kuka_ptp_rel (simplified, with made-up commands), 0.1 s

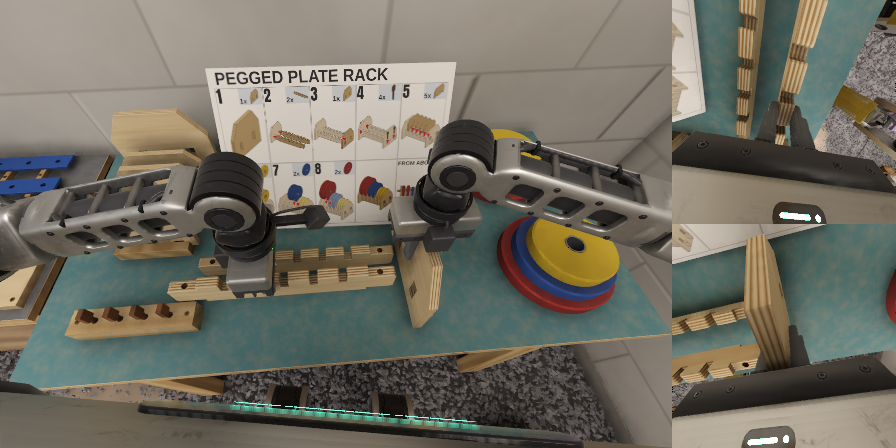R joints 57 37 -76 116 64 -95 66, 355 -112 94, 0 1 -100, 15 -99 -1, 15. L joints 48 40 -72 131 59 -102 1, 287 123 98, 0 1 -100, -99 -15 0, 17. Torso joints 405. Base. Head 4 56. Camera 111 5 526, 56 4 -83, 7 -100 0

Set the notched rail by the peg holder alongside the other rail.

R: GRIP(0.8)
L: PTP_REL {A1 -0.74, A2 -0.94, A3 -1.09, A4 -0.74, A5 -1.53, A6 0.54, A7 0.39}
L: GRIP(0.0)
